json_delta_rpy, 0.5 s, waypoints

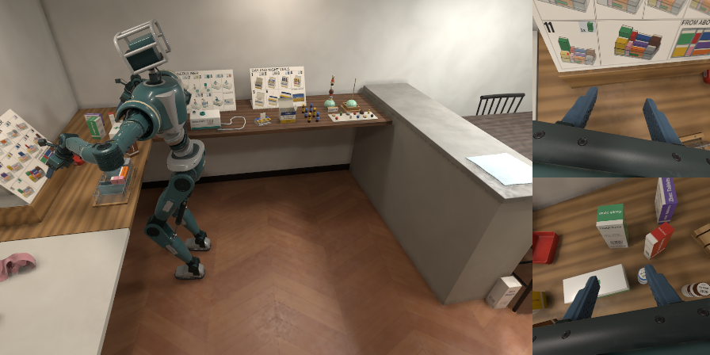R 412 -352 996, 64 10 -76, 14 -99 -1, 65. L 411 349 993, 63 -9 -77, -14 -99 0, 66. Base. Camera -535 1464 1776, 2 -81 -58, -100 -3 1

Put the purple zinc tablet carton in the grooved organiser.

{"right": {"position": {"x": 160.2, "y": -87.8, "z": -41.2}, "rotation": {"roll": 0.1, "pitch": 0.7, "yaw": -6.5}, "grip": 0.55}, "left": {"position": {"x": 0.1, "y": 0.0, "z": 0.0}}, "base": {"forward": 0.1, "left": 0.0, "turn_left": 0.0}}
